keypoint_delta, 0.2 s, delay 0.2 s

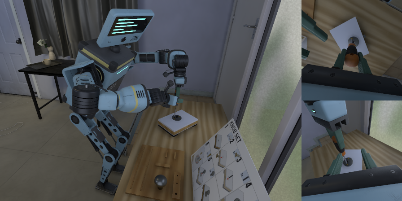R 158 448 873, 62 38 69, 76 -8 -64, 52. L 175 461 964, 0 100 -1, 2 1 100, 32. Base. Camera 692, 1 47 88, 100 -3 0

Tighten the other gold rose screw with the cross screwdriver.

R500500500 L500504500508500466492500534 B500500500
